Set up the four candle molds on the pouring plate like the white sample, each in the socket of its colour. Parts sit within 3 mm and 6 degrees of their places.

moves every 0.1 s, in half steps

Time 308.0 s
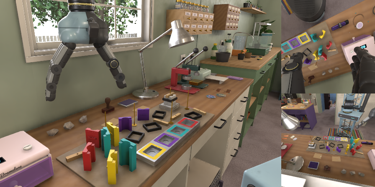C519 R460538375501600499409500458152t500408676i530590678m500590678r470590678e555410340

R501500498
Rt500503500i500497500m500497500r500497500
Rt500507500i500493500m500493500r500493500
Rt500510500i500490500m500490500r500490500
Rt500511500i500489500m500489500r500489500
Rt500509499i500490499m500490499r500490499
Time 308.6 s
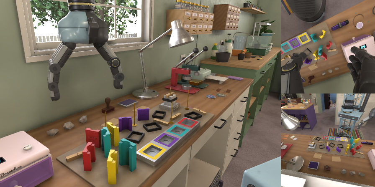C519 R460538375501600499409500458139t500417677i530580679m500580679r470580679e555410340

Rt500508499i500490499m500490499r500490499
Rt500506500i500490500m500490500r500490500
Rt500506500i500489500m500489500r500489500
Rt500507500i500488500m500488500r500488500
Rt500508500i500488500m500488500r500488500
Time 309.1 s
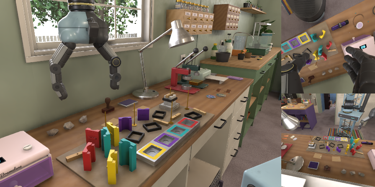C519 R460538375501600499409500458109t500429676i530561678m500561678r470561678e555410340

Rt500509499i500489500m500489500r500489500
Rt500509499i500489500m500489500r500489500
Rt500509500i500488500m500488500r500488500
Rt500510500i500488500m500488500r500488500
Rt500511500i500488500m500488500r500488500
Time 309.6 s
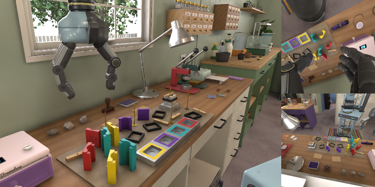C519 R460538375501600499409500458081t500441676i530545678m500545678r470545678e555410340

Rt500511500i500488500m500488500r500488500
Rt500510500i500488500m500488500r500488500
Rt500510500i500488500m500488500r500488500
Rt500511500i500488500m500488500r500488500
Rt500512500i500488500m500488500r500488500
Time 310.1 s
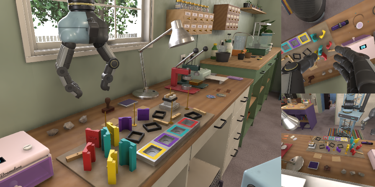C519 R460538375501600499409500458052t500454676i530529678m500529678r470529678e555410340

Rt500512500i500489500m500489500r500489500
Rt500512500i500495500m500495500r500495500
Rt500512500i500495500m500495500r500495500
Rt500513500
Rt500512500
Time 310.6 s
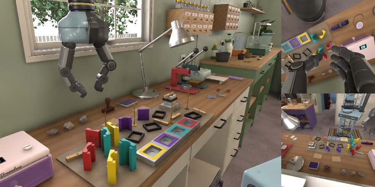C519 R460538375501600499409500458022t500472676i530518678m500518678r470518678e555410340

Rt500503499i500497499m500497499r500497499
Rt500509497i500495498m500495498r500495498
Rt500502500i500501500m500501500r500501500
Rt500502500i500500501m500500501r500500501
R501498498t500506498i500498499m500498499r500498499
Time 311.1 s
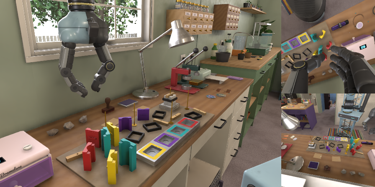C519 R460538375501600499409500458014t500479675i530516678m500516678r470516678e555410340

Rt500500501i500501500m500501500r500501500
R501496498t500501500i500501500m500501500r500501500
Rt500504499i500499500m500499500r500499500
R502498497t500500501i500502501m500502501r500502501
hold
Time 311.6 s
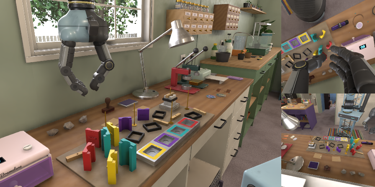C519 R460537375501600499409500458011t500482675i530516678m500516678r470516678e555409340

hold
R502500504
R503500511
R503500525499500502500
R503502540500500504500
R504506550499500506500
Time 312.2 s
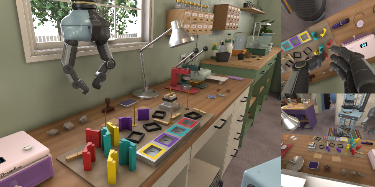C519 R461537379500600499409499458014t500480676i530517678m500517678r470517678e556410342

R505510553499500506500
R505520553499500506500
R505530553
R505542553500500504500
R505552553499500506500
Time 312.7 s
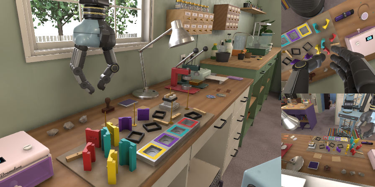C519 R461543393495600497409495458014t500480676i530517678m500517678r470517678e555413350

R505558553499500506500
R505560553499500506500
R504562554499500506500
R505562553
R505560553500500504500
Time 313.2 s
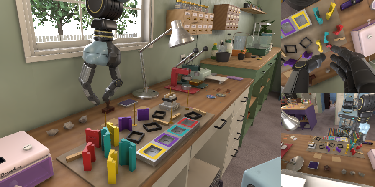C519 R462558407491599495410490458014t500480676i530517678m500517678r470517678e551421362

R503556552499500506500
R505550553499500506500
R507542554499502506500
R504536543
R503528530500500504500
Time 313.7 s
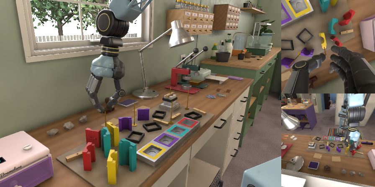C519 R462570420487599493410485459014t500480676i530517678m500517678r470517678e550429375

R502520515
R502512504
hold
hold
hold
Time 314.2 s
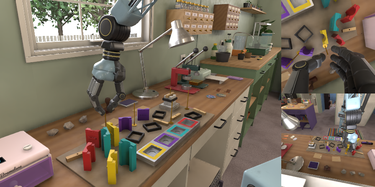C519 R462573422486599493410484459014t500480676i530517678m500517678r470517678e550431377

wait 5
R502502497
hold
hold
hold
R500506496
R500514493
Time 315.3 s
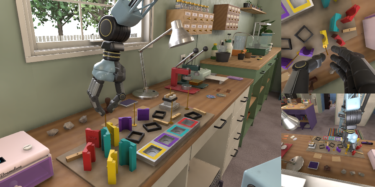C519 R462573421486599493410484459014t500480676i530517678m500517678r470517678e550431377

R501524491
R501528494
R502526497
R501522498t500502500i500498500m500498500r500498500
R501512498t500505500i500495500m500495500r500495500
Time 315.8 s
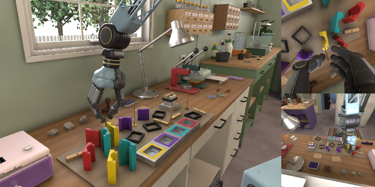C519 R462579420486599493410484459013t500481676i530517678m500517678r470517678e548433379

R501506498t500505500
R501502498t500505500i500495500m500495500r500495500
R501504498t500505500i500495500m500495500r500495500
Rt500505500i500495500m500495500r500495500
Rt500505500i500495500m500495500r500495500
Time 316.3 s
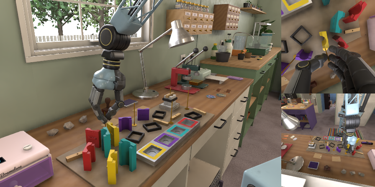C519 R462580420486599493410484459001t500487676i530509678m500511679r470509678e548434379

Rt500502499i500499499m500498499r500499499
Rt500503498i500500499m500497498r500500499
hold
R501492498t500505498i500498500m500494498r500498500
R501474498
R501450498
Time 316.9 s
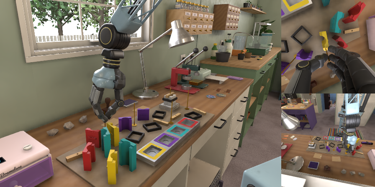C519 R462578420486599493410484459000t500488676i530507678m500511679r470507678e548433378

R501430498
R509418496
R520414494
R546422486
R574438480
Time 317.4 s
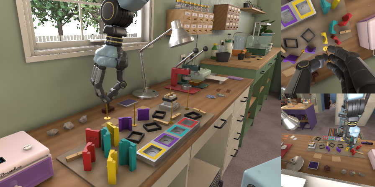C519 R465561420485599493410484459000t500488676i530506678m500511679r470506678e557423370

R595464477
R602494477
R602520477
R602536477
R601546474499500497500
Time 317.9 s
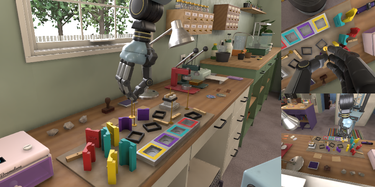C519 R491558414485599493410484459000t500488676i530506678m500511679r470506678e571414362

R601552474
R600554475
R602550477
R587544479
R563536483
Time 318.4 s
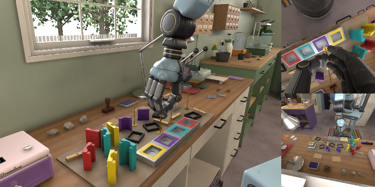C519 R515570408486599493410484459000t500488676i530506678m500511679r470506678e580412361

R532526490
R515518495
R504512498
R501514498
R501514498
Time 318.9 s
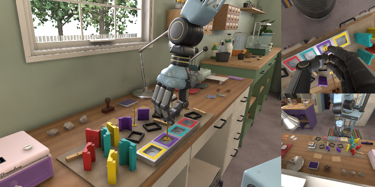C519 R519575407486599493410485459000t500488676i530506678m500511679r470506678e581413363

R501512498m500493498
R501508498
hold
hold
hold
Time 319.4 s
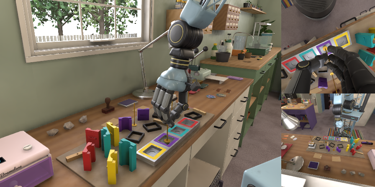C519 R519577407486599493410485459000t500488676i530506678m500511679r470506678e580414365

hold
hold
R498500499
hold
R498502499
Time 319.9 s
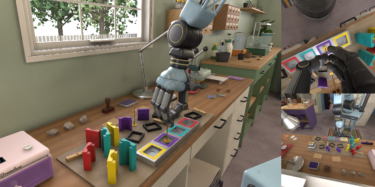C519 R519576407486599493410485459000t500488676i530506678m500511679r470506678e580414365

R499504497
R499506497
R501506498
R501504498
hold
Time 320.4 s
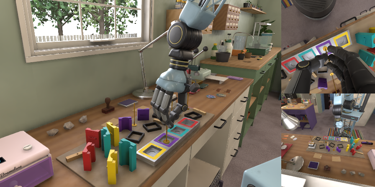C519 R519577407486599493410485459000t500488676i530506678m500511679r470506678e579414365

hold
R501502498
hold
hold
hold
Rt500502500m500497499
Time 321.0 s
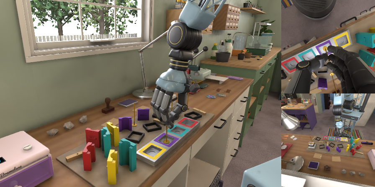C519 R519578407486599493410485459000t500488676i530506678m500511679r470506678e579414366

Rt500500499m500499500
Rt500499500i500501500m500501500r500501500
hold
Rt500499500i500502500m500501500r500502500
Rt500499500i500502500m500501500r500502500
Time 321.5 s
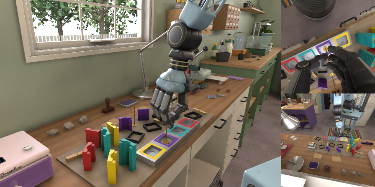C519 R519578407486599493410485459003t500487676i530507678m500512680r470507678e579414366

Rt500495499i500506500m500505499r500506500
Rt500493500i500509500m500506499r500509500
Rt500494500m500505499
Rt500497500
Ri500503501r500503501
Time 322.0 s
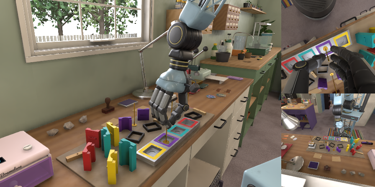C519 R519578407486599493410485459014t500480676i530516678m500518678r470516678e579414365

hold
Rm500499499
Rm500499500
R501494498
R501480498
R503464507
R508452521e508490484
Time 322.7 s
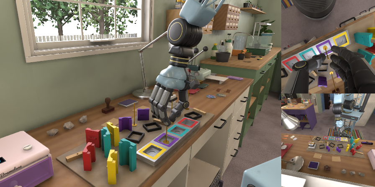C519 R519574408486599493410485459014t500481676i530517678m500517678r470517678e581413363

R514450549
R521456584
R529474608
R532496619
R530514618
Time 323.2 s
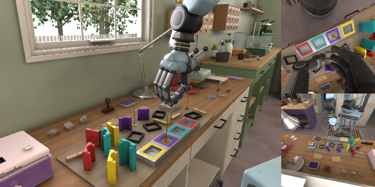C519 R524565429486599493410484459014t500481676i530517678m500517678r470517678e585414367

R529524615
R527528600
R519526571
R510520537
R504514512
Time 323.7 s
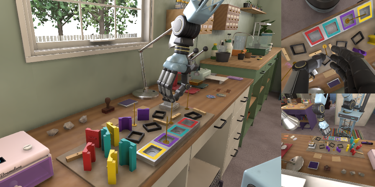C519 R529571450486599492410484459014t500481676i530517678m500517678r470517678e587424382

R502508501
R499504497500500500500
R501500498
hold
hold
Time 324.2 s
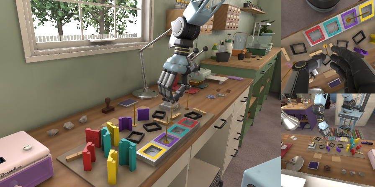C519 R529572451486599492410484459014t500481676i530517678m500517678r470517678e587425383

hold
R499508494
R500516493
R500524493
R500528496
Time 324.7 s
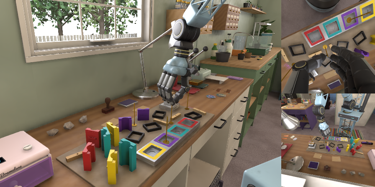C519 R529574450486599492410484459014t500481676i530517678m500517678r470517678e586426384

R500526496502500501500
R499522497t500501500i500498500m500498500r500498500
R501512498t500504500i500494500m500494500r500494500
R501508498
Rt500504501i500494500m500494500r500494500
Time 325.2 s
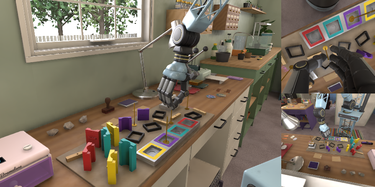C519 R529579450486599493410484459007t500483676i530513678m500513679r470513678e586427386

Rt500504501i500494500m500494500r500494500
R501502498t500505500i500495500m500495500r500495500
Rt500503500m500498500
Rt500503498i500499499m500498498r500499499
Rt500504498m500496498
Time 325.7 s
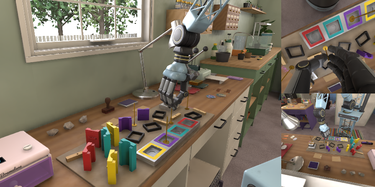C519 R529579450486599493410484459001t500486676i530507678m500510679r470507678e586428386

Rt500505498i500498499m500494498r500498499
R505490496
R513468491
R528450485
R549440479
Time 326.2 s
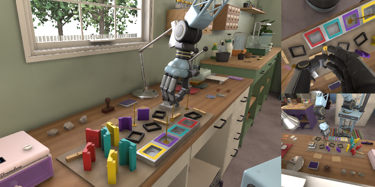C519 R531574448486599493410484459000t500487676i530506677m500510679r470506677e588424382

R562452473
R566474470
R555504473
R539526482
R524534489
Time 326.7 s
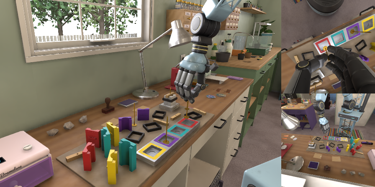C519 R545570443485599493410484459000t500487676i530505677m500510679r470505677e595418374

R510526495
R504520498
R499516497500502500500
R499516497
R501510498
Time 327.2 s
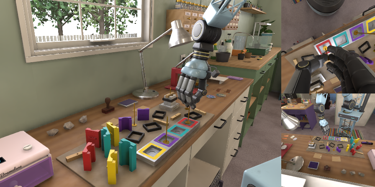C519 R546575442486599493410484459000t500487676i530505677m500510679r470505677e595420377

R501506498
hold
hold
hold
hold
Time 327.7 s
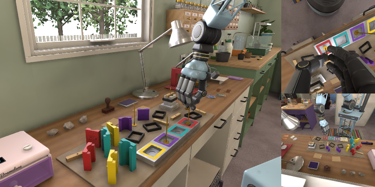C519 R546576442486599493410484459000t500487676i530505677m500510679r470505677e595421378

hold
Rm500493497
R499502497
R499504497
R499506497
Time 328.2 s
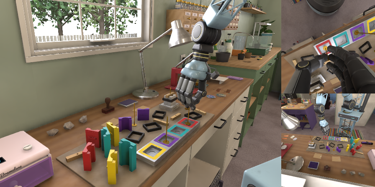C519 R546576442486599493410484459000t500487676i530505677m500510679r470505677e595421378

R501506498
R501506498
hold
hold
R501502498
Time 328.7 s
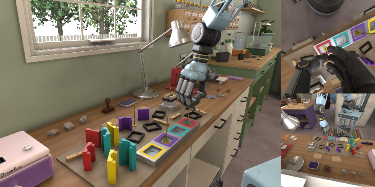C519 R546577442486599493410484459000t500487676i530505677m500510679r470505677e595421379

hold
hold
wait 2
Rt500502500m500497499
Rt500499500m500499500
Ri500501500m500501500r500501500
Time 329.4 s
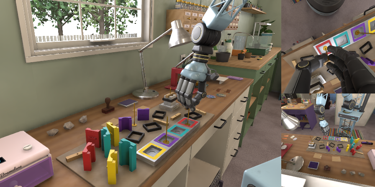C519 R546577442486599493410484459001t500486676i530505677m500511679r470505677e595421379

hold
Rt500499500i500502500m500501500r500502500
Ri500502500m500501500r500502500
Rt500495499i500506500m500505499r500506500
Rt500493499i500510500m500507499r500510500
Rt500495500i500509501m500506499r500509501
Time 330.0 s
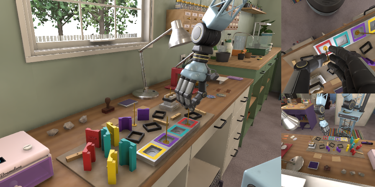C519 R546577442486599493410484459009t500482676i530511677m500515679r470511677e595421379

Rt500498500m500503500
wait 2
Ri500501500r500501500
hold
R501492498
R501476498
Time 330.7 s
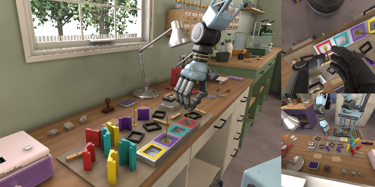C519 R546576442486599493410484459015t500480676i530517678m500518678r470517678e595421378

R494458499
R481444504501504498500
R457442513502508497500t500497500i500504500m500503500r500504500
R426450524501514494500t500493500i500507500m500507500r500507500
R405466530501518494500t500490500i500510500m500510500r500510500
